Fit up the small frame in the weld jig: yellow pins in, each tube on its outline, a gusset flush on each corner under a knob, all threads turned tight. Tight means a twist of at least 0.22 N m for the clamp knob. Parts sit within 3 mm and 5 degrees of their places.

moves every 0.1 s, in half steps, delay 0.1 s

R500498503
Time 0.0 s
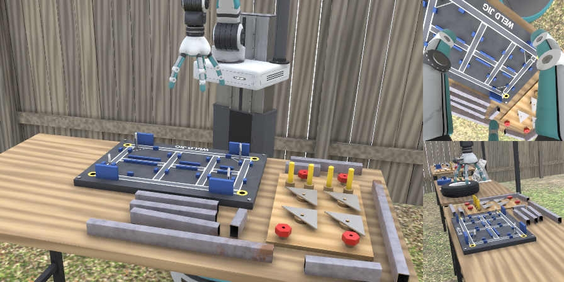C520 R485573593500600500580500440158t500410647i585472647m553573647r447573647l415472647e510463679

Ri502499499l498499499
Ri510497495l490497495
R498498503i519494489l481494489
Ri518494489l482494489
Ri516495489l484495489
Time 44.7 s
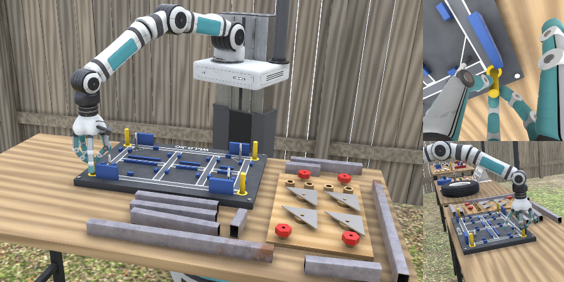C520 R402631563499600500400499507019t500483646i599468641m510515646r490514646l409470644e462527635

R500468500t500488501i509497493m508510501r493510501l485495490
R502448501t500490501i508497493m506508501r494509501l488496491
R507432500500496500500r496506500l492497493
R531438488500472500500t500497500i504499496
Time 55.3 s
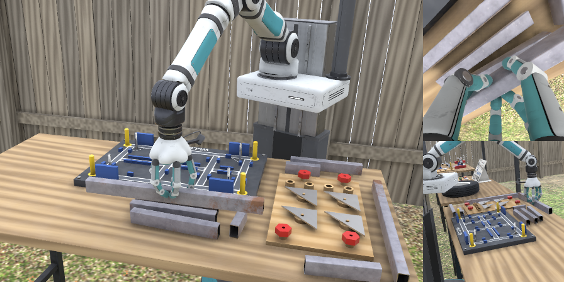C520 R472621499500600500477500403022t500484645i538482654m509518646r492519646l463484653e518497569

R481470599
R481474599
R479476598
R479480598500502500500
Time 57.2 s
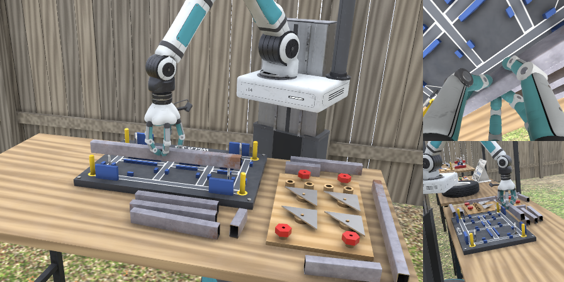C520 R462617547500600500476500403022t500484645i538482654m509518646r492519646l463484653e516480592

hold
R501496506
R501498508500502500500
R500498510
R500498507
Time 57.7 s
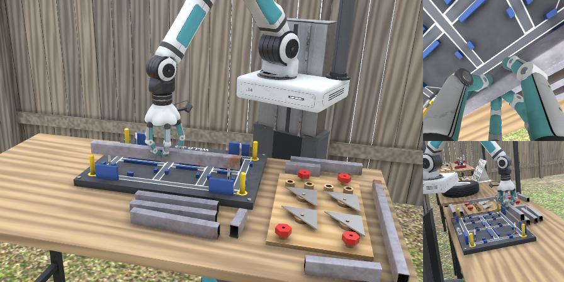C520 R462617548500600500475500403022t500484645i538482654m509518646r492519646l463484653e516480592

R499500504
R500502503
R502504501
R502504501
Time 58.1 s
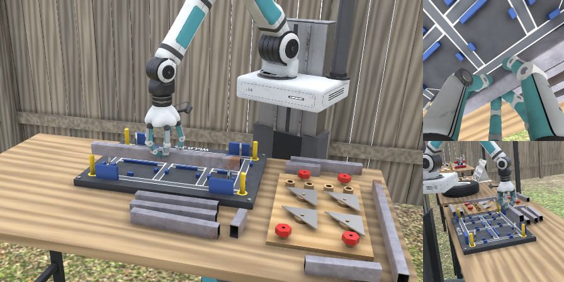C520 R462619549500600500475500403022t500484645i538482654m509518646r492519646l463484653e515481592

R502504501
R500504503
R500504503
R500504503
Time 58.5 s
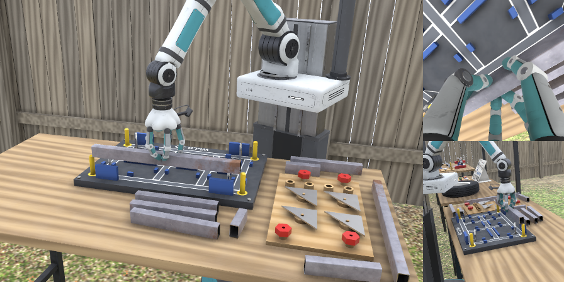C520 R462621549500600500475500403022t500484645i538482654m509518646r492519646l463484653e514482591

R502504501
R502504501
R500504503
R500504503
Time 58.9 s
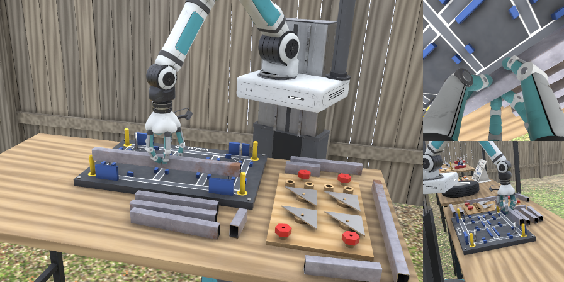C520 R462624549500600500475500403022t500484645i538482654m509518646r492519646l463484653e513483590

R500504503
R502504501
R502504501
R500504500
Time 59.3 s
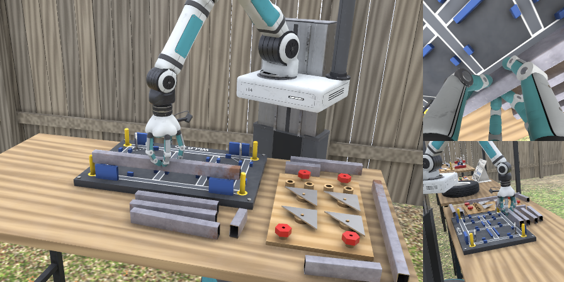C520 R462626549500600500475500403022t500484645i538482654m509518646r492519646l463484653e512484589

R500504500
R500504500
R502504501
R500504503
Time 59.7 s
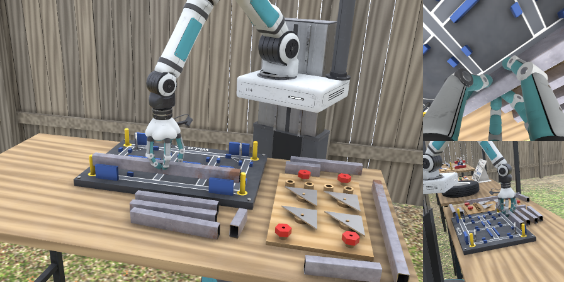C520 R462629548500600500475500403022t500484645i538482654m509518646r492519646l463484653e511486588

R500504503
R500504500
R500504500
R502504501
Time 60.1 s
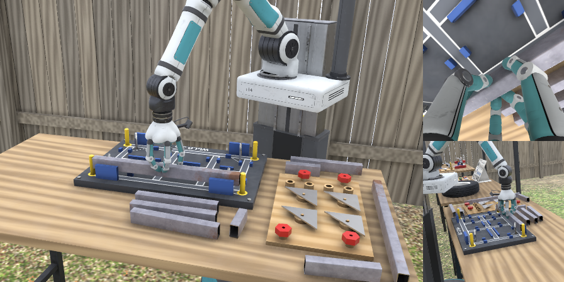C520 R462631548500600500475500403022t500484645i538482654m509518646r492519646l463484653e509487587

R500506503
R500506503
R502504501
R502502501
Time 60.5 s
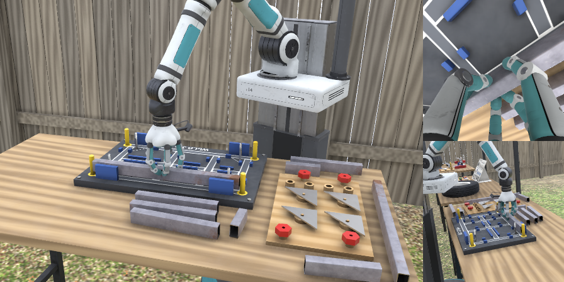C520 R462634548500600500475500403022t500484645i538482654m509518646r492519646l463484653e508489586

R502504501
R500506503
R499506502
R499504502
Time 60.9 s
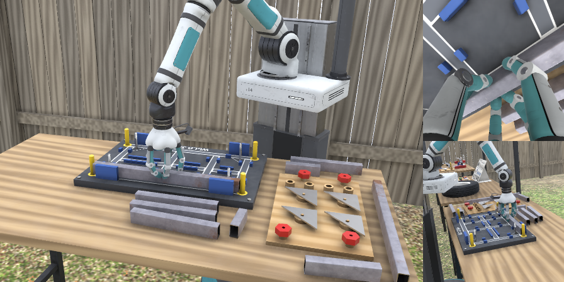C520 R462637548500600500475500403022t500484645i538482654m509518646r492519646l463484653e507491585

hold
R502498501
hold
hold
R502504501t500518489i499508500m494482490r505482491l504505499
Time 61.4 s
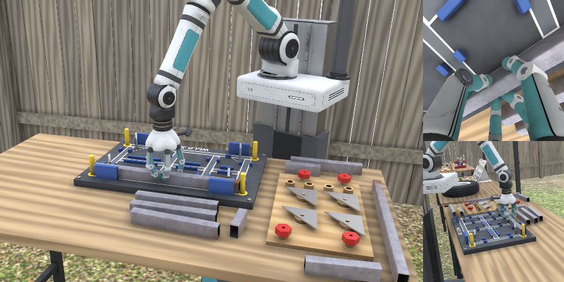C520 R462637548500600500475500403022t500484645i538482654m509518646r492519645l463483653e507491585

Rt500503499i500501500m499497499r501497499l501502500
Rt500499500i500501500m500501500r500501500l500501500
Ri500501500r499500500l500501500
Rt500500499m501500500r499500500
Rt500499500r499500500
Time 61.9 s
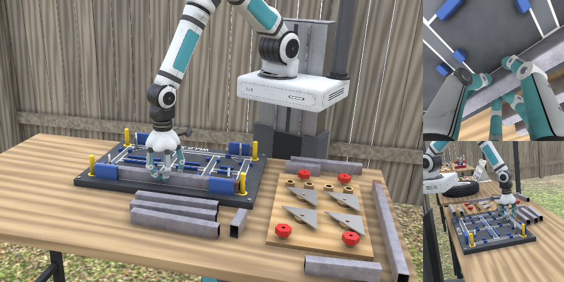C520 R462637548500600500475500403026t500482645i538481654m509521646r492521646l463482653e507491585

R500500503t500494500i537492497m505501500r495502500l463492498
R500496503t500488501i554488490m509505500r491505500l445487491
R500482503t500487501i557487483m512508500r488509500l442486484
R502462504i536491485m508506500r492506501l459489481
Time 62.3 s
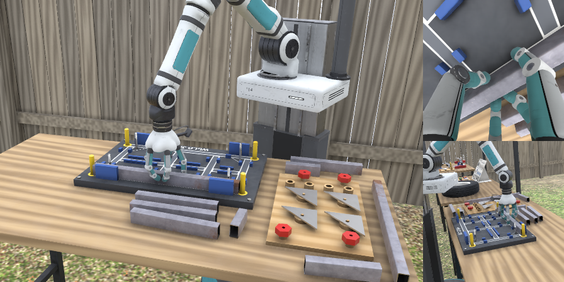C520 R462637548500600500475500403038t500473646i577473650m515523646r486524646l424473651e507490586

R510438500i524493486m503503500r496502500l481495489
R526426494500498500500i514496490l487496491
R564438479500492500500i509497492r500499500l491497492
R601458469500484500500i506498495l493498494
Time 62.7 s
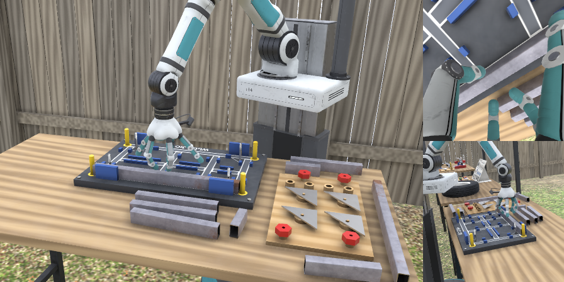C520 R466624547500600500476499403051t500467646i608465634m520528646r480527646l393465634e517481589

R617474460500474500500l497499497
R619484460501466498500l496499496
R618488461501462498500i501500499
R618490461500460497500
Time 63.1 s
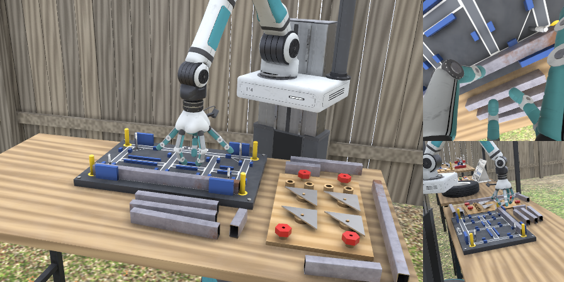C520 R492619538499600500497500400051t500467646i612463629m520528646r480527646l390464632e531475587

R618492461498460499500l498499498
R620496463498460499500
R618496461500462497500
R618498461500462497500l496499496
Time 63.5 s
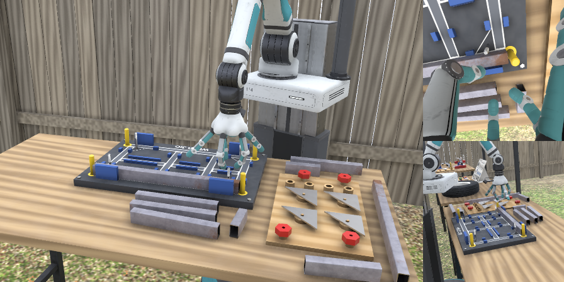C520 R518618529499600500527500404051t500467646i613463629m520528646r480527646l391464632e543473584

R619500460498460499500
R619502460498460499500
R617502460500460497500l497499497
R618504461501460498500
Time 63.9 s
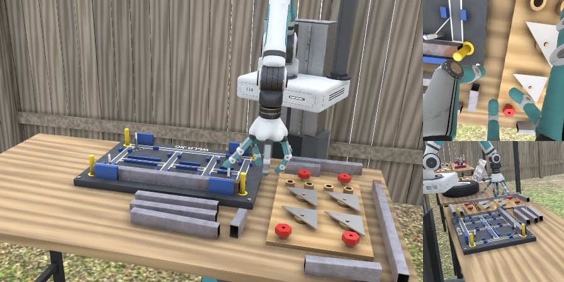C520 R544618519499600500555500416051t500467646i613463629m520528646r480527646l390464632e554474580

R619504460498460499500
R618506461498460499500
R617508460500460497500l496499496
R617512460500460497500
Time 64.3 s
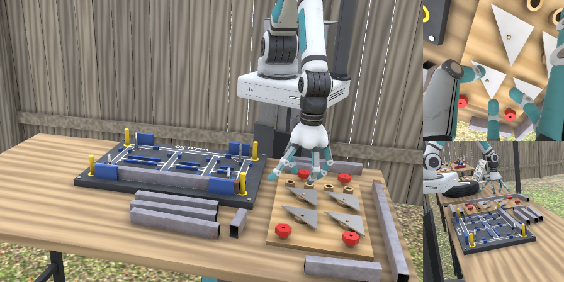C520 R571620510499600500577501437051t500467646i613463629m520528646r480527646l390464632e566479574

R617514460501462498500
R617516463500462500500
R617520463498464499500
R613526462500470497500
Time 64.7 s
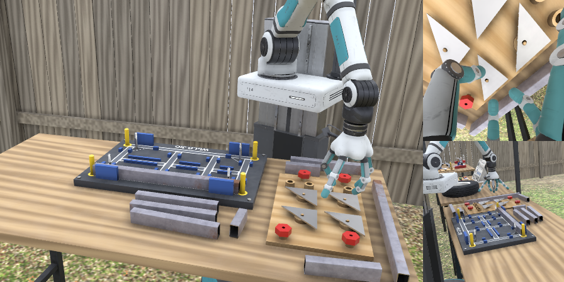C520 R597623501499600501593501462051t500467646i613463629m520528646r480527646l389464631e579487567

R602536467500480497500
R586544473498490499500
R550544484498496499500
R518538496
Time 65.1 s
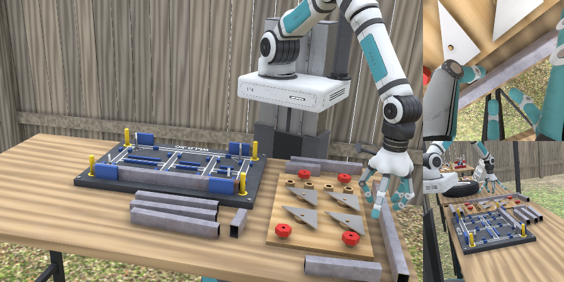C520 R619633493499600501597501475051t500467646i613463629m520528646r480527646l389464631e589499560

R502520501
hold
R498498503
hold
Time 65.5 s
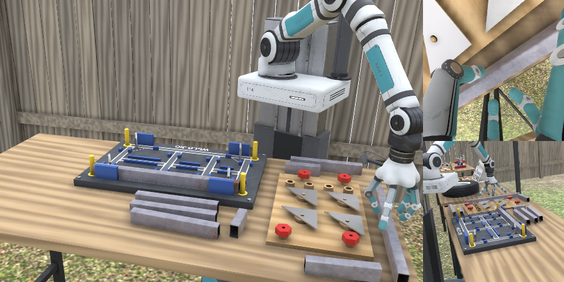C520 R619636493500600500597500475051t500467646i613463629m520528646r480527646l389464631e590501559

hold
hold
hold
R498498503
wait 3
R499510502t500503500m498497500r502498500l498499498
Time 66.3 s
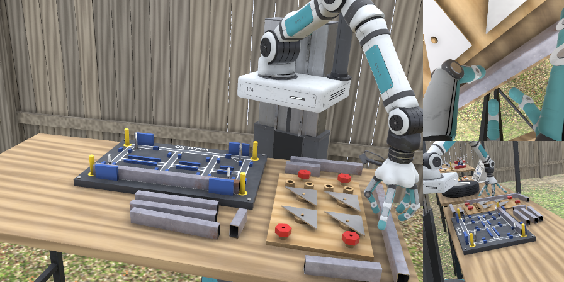C520 R619636493500600500597500475051t500467646i613463629m520528646r480527646l389464631e589501559

R500522503498498499500t500504500m497496500r503496500
R500528503t500504500
R500526503t500504500m497496500r503496500
R499514502t500504500m497496500r503496500
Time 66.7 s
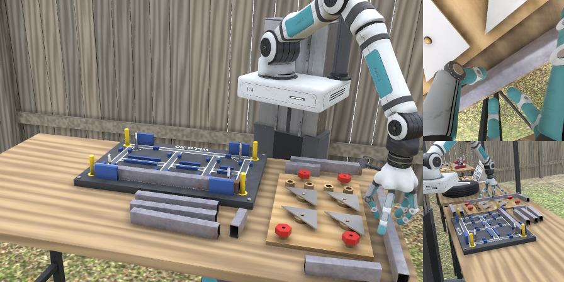C520 R619641493500600500597500476043t500471646i613463629m517524646r483524646l389464631e590505557

R499502502t500504500m497496500r503496500
Rt500504500m497496500r503496500
Rt500504500m497496500r503496500
Rt500504500m497496500r503496500
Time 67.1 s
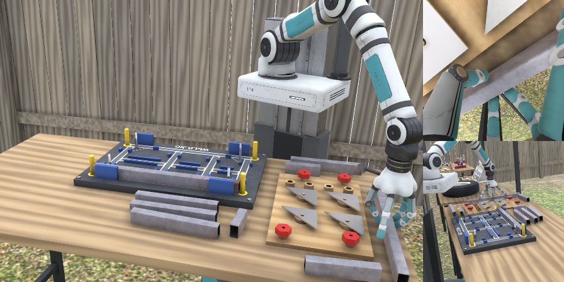C520 R619643493500600500597500476032t500476646i613463629m514520647r486519647l389464631e590505557

Rt500504500m497496500r503496500
Rt500504501m500500499r500500499
Rt500506497i499500501m497495497r504495497
Rt500518489i495502505m490485490r510485490l501500501
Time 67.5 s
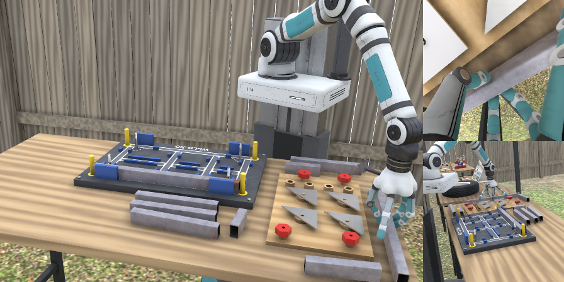C520 R619643493500600500597500476027t500479648i613463629m513518647r487518647l389464631e590505557

Rt500527479i494502505m484477483r516477483l504501504
Rt500529478i494502505m484476481r516476481l507502506
Ri494502505m487476483r513476483l507503506
Ri494502505m489476484r511476484l506502505
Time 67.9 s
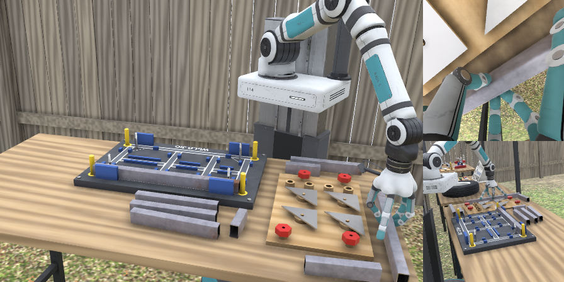C520 R619643493500600500597500476020t500481645i607465634m508516645r492516645l394465635e590505557

Ri494502505m490476484l505502504
R500494503i494502504r510476484
R500492503
Rt500529479m491475484r509475484
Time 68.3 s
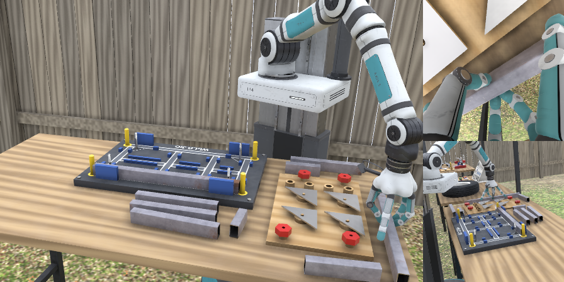C520 R619643493500600500597500476020t500481645i599468640m508516645r492516645l399467640e590505557

Ri496501502l501500501
Ri495501503m492475484
hold
Ri492503504r508475484l503501502
Ri492503504
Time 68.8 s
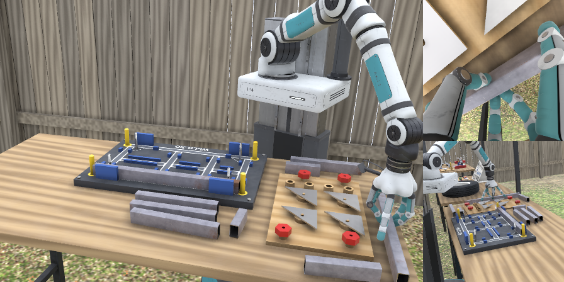C520 R619643493500600500597500476020t500481645i593470644m508516645r492516645l401468641e590505557

Ri481506508l518506510
Ri481506507l518506509
Ri481506506l519506509
Ri480507504l519506507
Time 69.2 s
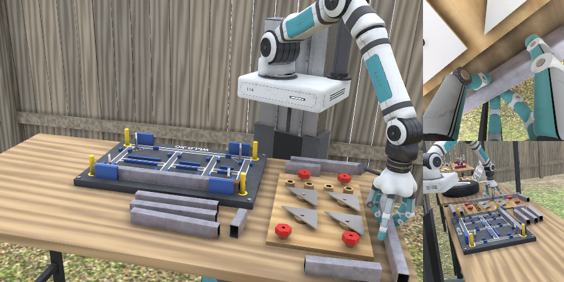C520 R619643493500600500597500476020t500481645i570477652m508516645r492516645l421474651e590505557

Ri480507503r509475483l520506505
Ri480507501l520507504
Ri481508500l520507503
Ri481510499l519509501
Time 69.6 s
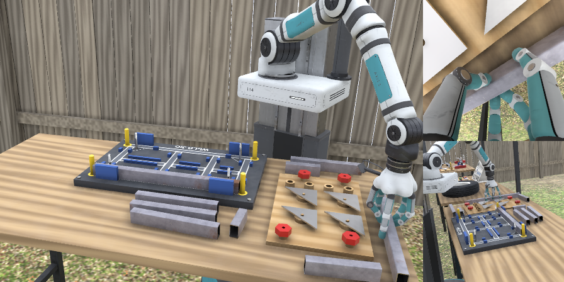C520 R619643493500600500597500476020t500481645i552480654m508516645r492516645l440478656e590505557

Ri483513498l519511500
hold
Ri482511497l518511499
R500486503i484515497l517515498
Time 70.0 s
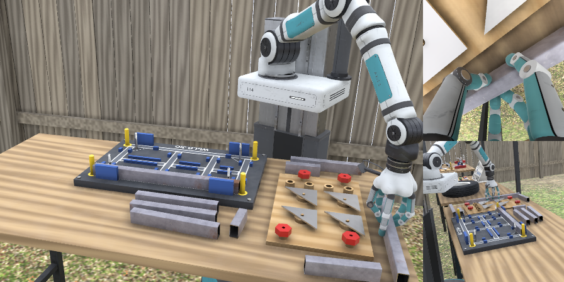C520 R619643493500600500597500476021t500482645i541481654m508516645r492516645l455480656e590505557

R500472503i488516497l516519497
R495454504i495515498l515520497
R488434504499502502500i497515498m491474483l515520496
R464422502500504500500t500527480i498514499r508473483l515520496
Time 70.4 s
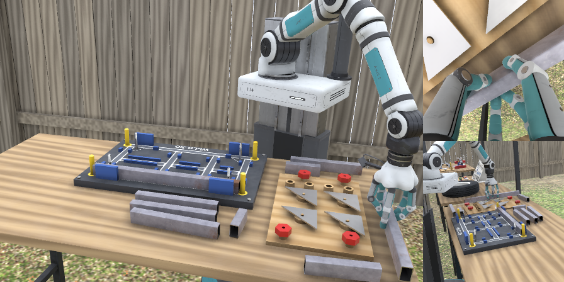C520 R618635493500600499597500475021t500483645i540481653m509518646r493518645l460483656e589500560

R433428501500508500500
R407442507500512500500
R399454511500518500500
R396462515500522500500
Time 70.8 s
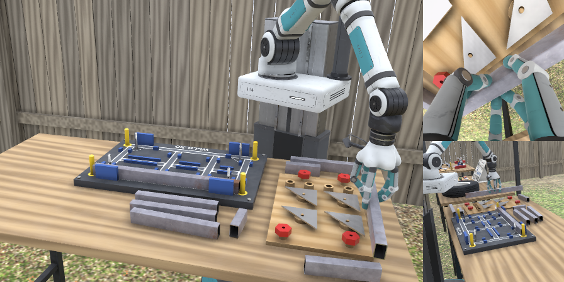C520 R600623494500600499594499466021t500483645i540481654m509518646r493518646l461483656e578489565

R396470519502524501500
R395474523502526501500
R397476527499528502500
R396476532499528502500
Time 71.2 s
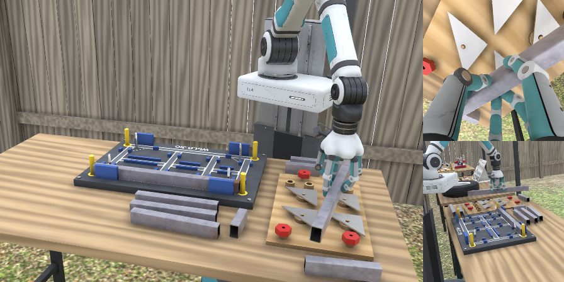C520 R576618498500600499586500448021t500483645i540481654m509518646r493518646l461483656e567482570

R397478537500528500500
R399480541502528501500
R402482545502528501500
R404482549500528500500
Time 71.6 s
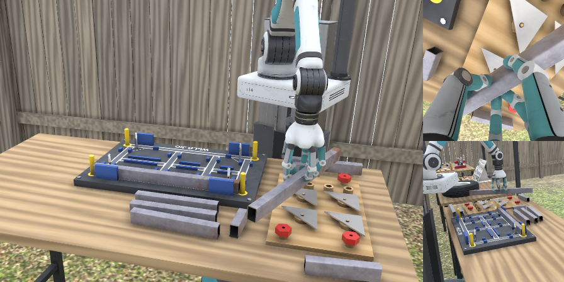C520 R554615507500600500573500431021t500483645i540481654m509518646r493518646l461483656e557477576

R403484554499528502500
R405486558500528503500
R409486563502528501500
R412486565500528500500
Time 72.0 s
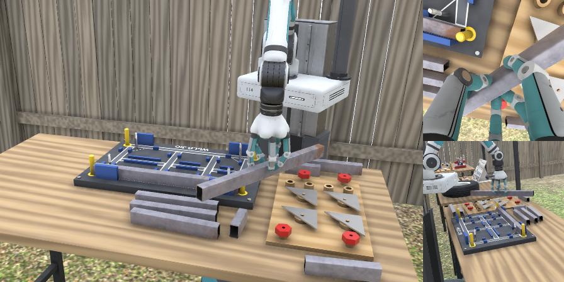C520 R531613521500600500554500416021t500483645i540481654m509518646r493518646l461483656e548472583

R414486569500528500500
R418488574502526501500
R421490576500526503500
R423490580500528503500
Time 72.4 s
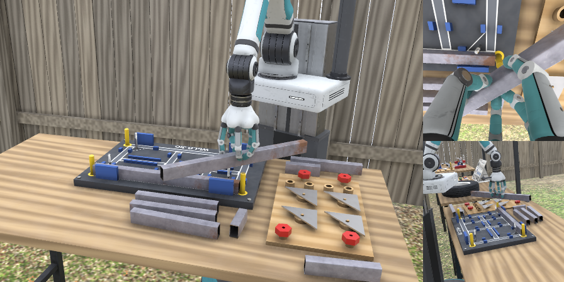C520 R515612535500600500538500407021t500483645i540481654m509518646r493518646l461483656e542469592

R428490584500528500500
R433490587500528500500
R433492590502528501500
R437492592502528501500
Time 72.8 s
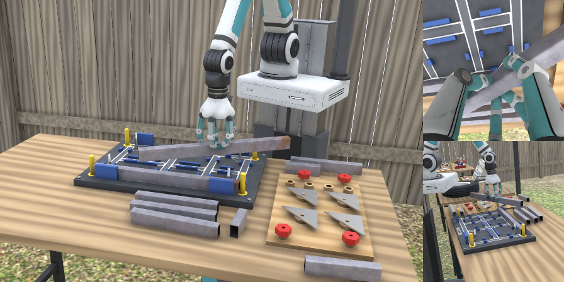C520 R500612554500600500517500401021t500483645i540481654m509518646r493518646l461483656e537467601

R444494595502528501500
R449494599502528501500
R453494601502526501500
R457496602502526501500
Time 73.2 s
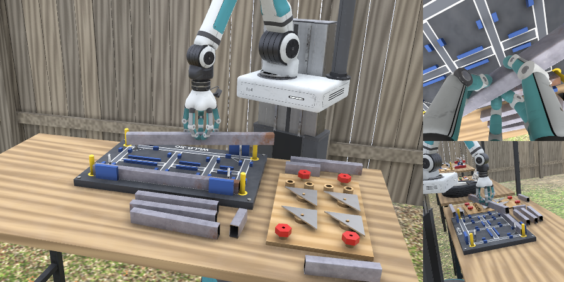C520 R488612575500600500496500400021t500483645i540481654m509518646r493518646l461483656e535465610

R463496604502526501500
R469498606502522501500
R475500607500516500500
R481502602500512500500
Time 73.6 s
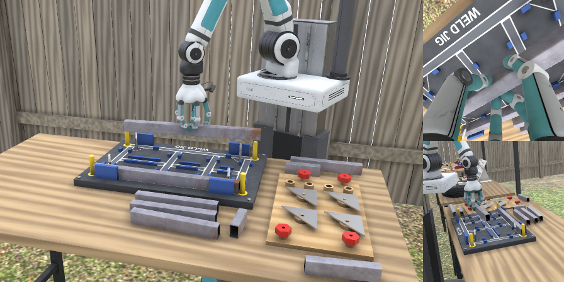C520 R480613601500600499478499403021t500483645i540481654m509518646r493518646l461483656e533464618

R487502591502506501500
R493506569502502501500
R498512540
R499510519
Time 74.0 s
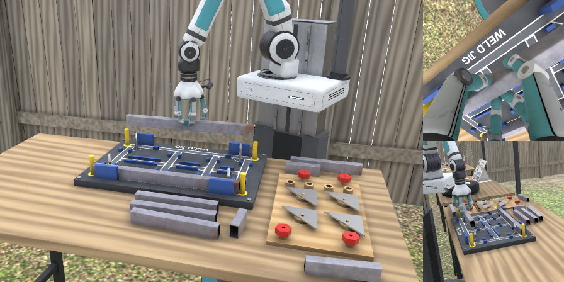C520 R479615613500600499475499403021t500483645i540481654m509518646r493518646l461483656e530465623

hold
R500496500
R500494500502500501500
hold
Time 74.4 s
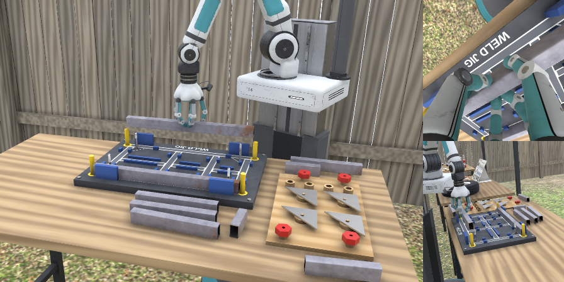C520 R479616614500600500476500403021t500483645i540481654m509518646r493518646l461483656e529465623

hold
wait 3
R503498500
hold
hold
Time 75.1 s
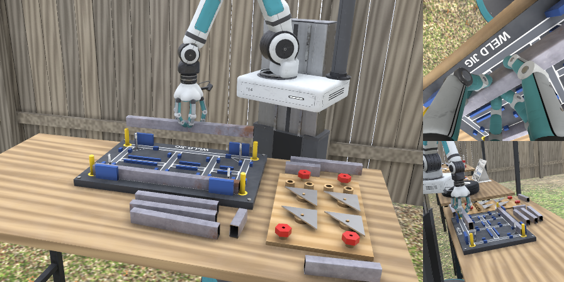C520 R479617614500600501476500403021t500483645i540481654m509518646r493518646l461483656e528465623

hold
hold
R498498499497504500500
R497500500
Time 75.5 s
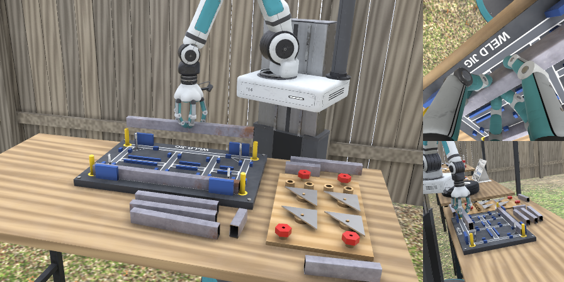C520 R479617614499600500475500403021t500483645i540481654m509518646r493518646l461484656e528466623

R499500502498502499500
R502500501
R502504501
R502504501
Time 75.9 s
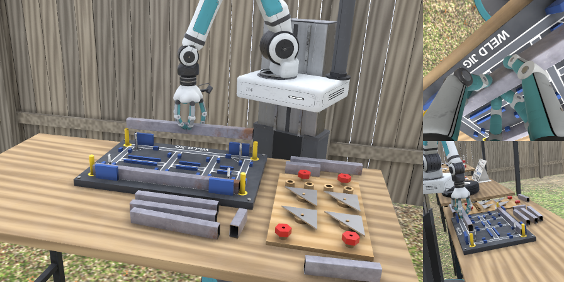C520 R479619614500600499474499403021t500483645i540481654m509518646r493518646l461484656e526466622

R502504501
R502506501
R502506501
R502504501
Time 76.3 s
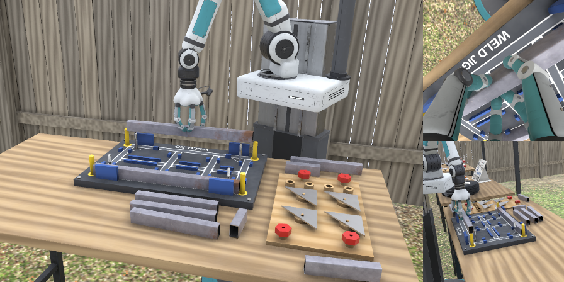C520 R479622614500600499474499403021t500483645i540481654m509518646r493518646l461483656e523468622

R502504501
R502506501
R502506501
R502504501
